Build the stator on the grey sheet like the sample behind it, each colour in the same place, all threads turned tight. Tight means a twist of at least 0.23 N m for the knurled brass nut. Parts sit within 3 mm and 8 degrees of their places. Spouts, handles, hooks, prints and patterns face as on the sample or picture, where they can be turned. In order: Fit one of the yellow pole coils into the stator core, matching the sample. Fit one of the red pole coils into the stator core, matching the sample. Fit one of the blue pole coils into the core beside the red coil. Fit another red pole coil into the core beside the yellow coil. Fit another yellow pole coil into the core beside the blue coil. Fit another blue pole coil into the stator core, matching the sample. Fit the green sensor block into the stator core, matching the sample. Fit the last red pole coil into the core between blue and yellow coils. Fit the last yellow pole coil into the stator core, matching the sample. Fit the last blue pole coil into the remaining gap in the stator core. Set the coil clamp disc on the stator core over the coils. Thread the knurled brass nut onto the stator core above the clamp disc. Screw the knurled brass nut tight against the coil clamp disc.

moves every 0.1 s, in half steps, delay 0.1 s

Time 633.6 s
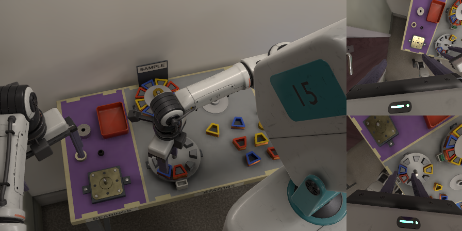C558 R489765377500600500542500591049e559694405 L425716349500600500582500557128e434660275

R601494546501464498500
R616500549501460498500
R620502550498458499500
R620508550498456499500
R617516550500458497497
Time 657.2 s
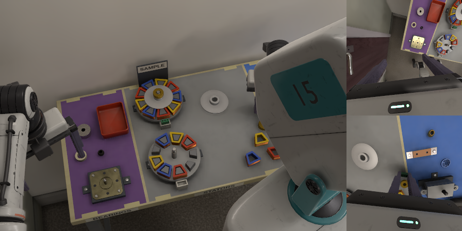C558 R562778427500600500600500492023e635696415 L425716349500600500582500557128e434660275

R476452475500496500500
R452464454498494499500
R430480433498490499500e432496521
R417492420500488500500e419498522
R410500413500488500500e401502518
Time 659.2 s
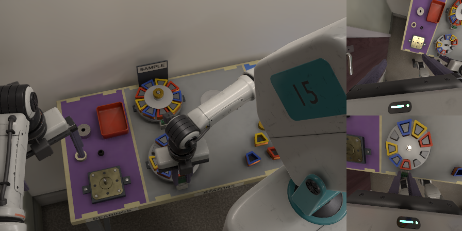C558 R498772366500600500597500523023e562700406 L425716349500600500582500557128e434660275

hold
hold
R502506501500500500490
R502510501
R503510500
R502510501
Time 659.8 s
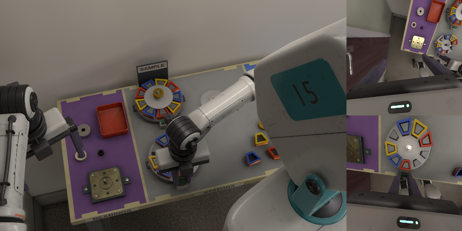C558 R498774366500600500597500523023e562700406 L425716349500600500582500557128e434660275

R500512500
R500514500
R500514500
R500514500
R500514500
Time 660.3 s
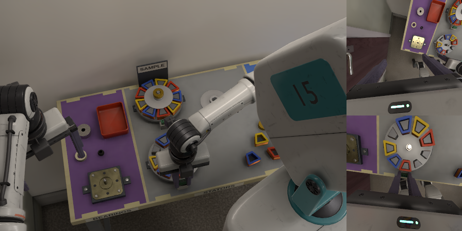C558 R499777366500600500597500523023e562702406 L425716349500600500582500557128e434660275

R500512500
R500514500
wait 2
R500510500
R500504500
R500500500
R500498500
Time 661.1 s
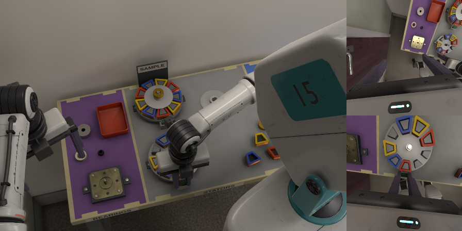C558 R499777366500600500597500523023e562702406 L425716349500600500582500557128e434660275

hold
hold
hold
R500500500500500500515
hold
R500502500
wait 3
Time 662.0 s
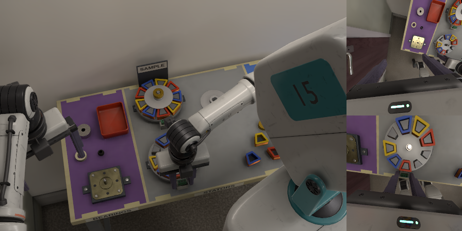C558 R499777366500600500597500523038e562702406 L425716349500600500582500557128e434660275

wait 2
R502488501
R506474502500496500500
R522462507500486500500
R545456516500472500500
R577464530500454500500
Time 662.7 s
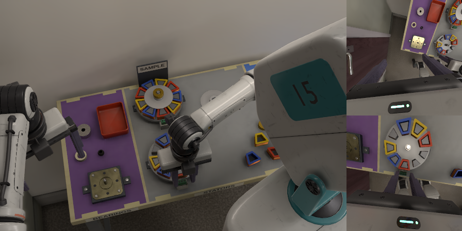C558 R500774366500600500597500526038e564700407 L425716349500600500582500557128e434660275

R601478538500438500503e590472547
R614492541500428500500
R620498543501426498505
R622502544500426497500
R622502544500424497500
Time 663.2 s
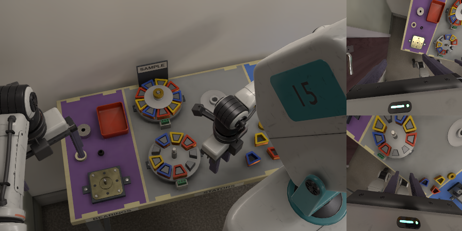C558 R525767376499600500570501571038e591694419 L425716349500600500582500557128e434660275

R622504544500424497500
R619508542501426498503
R607518538501434498500
R590528533500446497500e605496466
R559530522500464497500
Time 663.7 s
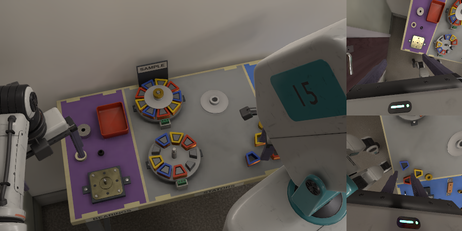C558 R557768387499600500507500600046e630692417 L425716349500600500582500557128e434660275

R529528512501480498500
R512520504
R502512501
hold
hold
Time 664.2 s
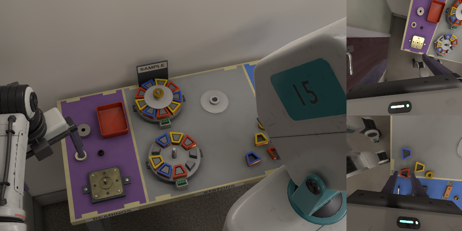C558 R569775391500600500483500599046e639693413 L425716349500600500582500557128e434660275

hold
R500510500
R502524501
R502532501
R500532500500500500481
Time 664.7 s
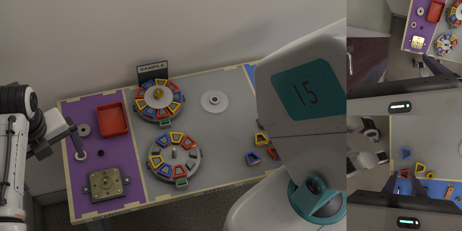C558 R569778391500600500483500599046e639694413 L425716349500600500582500557128e434660275

R498522499
R500510500
hold
hold
hold
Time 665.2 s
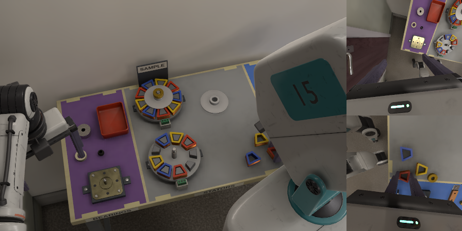C558 R569783391500600500483500599034e638696413 L425716349500600500582500557128e434660275

hold
R500486500
R496466499500498500500
R474442501500490500500
R450426500500482500500
R417432500498470499500e409468532
